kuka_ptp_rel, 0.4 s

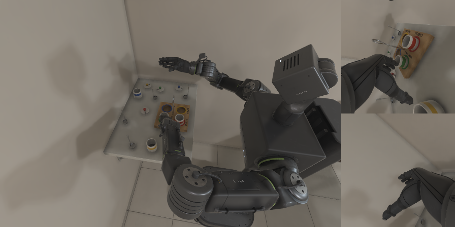R joints 35 54 -9 142 18 -72 141, 507 -242 382, 80 60 9, 60 -80 -3, 81, tips 13 -10 103, 18 89 104, 3 90 105, -11 90 102, -24 88 86. L joints 112 19 -120 105 85 -21 -10, 494 -74 111, 41 -7 -91, 9 100 -3, 81, tips 13 8 104, 18 -87 104, 3 -87 105, -11 -87 102, -24 -86 87. Torso joints 698. Camera 387 398 804, 9 -64 -77, -99 -15 1

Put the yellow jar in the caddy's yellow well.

R: PTP_REL {A1 -0.27, A2 0.13, A3 0.27, A4 0.01, A5 0.10, A6 0.18, A7 0.04}
L: PTP_REL {A1 -6.97, A2 7.96, A3 3.70, A4 -4.60, A5 11.15, A6 -3.34, A7 -22.00}
